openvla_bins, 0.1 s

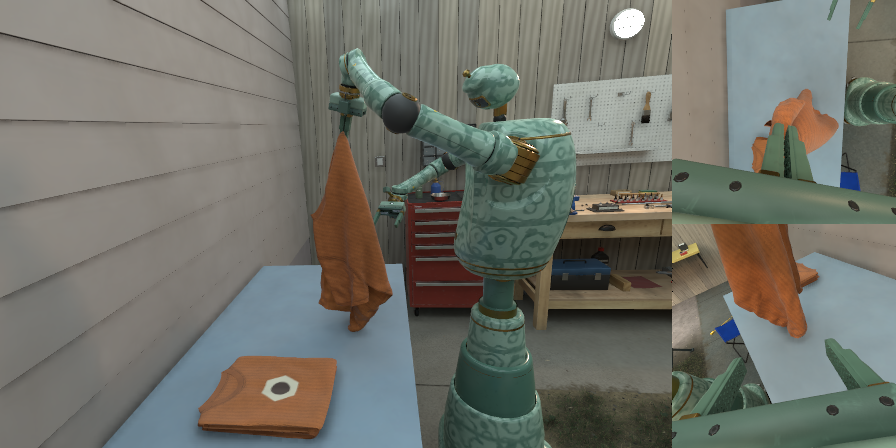R 214 -1 1530, -40 70 -59, -86 -6 51, 93. L 26 -290 1144, -12 84 53, 92 30 -26, 3. Base. Camera 723, -7 -96 -25

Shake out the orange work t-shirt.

126 129 127 125 125 129 207 129 128 127 127 139 135 0 128 128 128
